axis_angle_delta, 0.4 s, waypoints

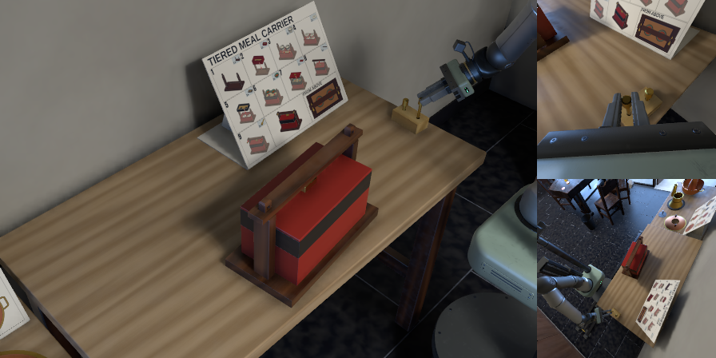R 458 -35 880, 52 62 -59, 77 -64 1, 15. Base. Camera -253 1242 1849, 53 -52 -67, -69 -72 1

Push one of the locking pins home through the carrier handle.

position: -1.6 8.5 7.2; rotation: -0.52 -0.61 0.60 24.1; gripper: 0.0
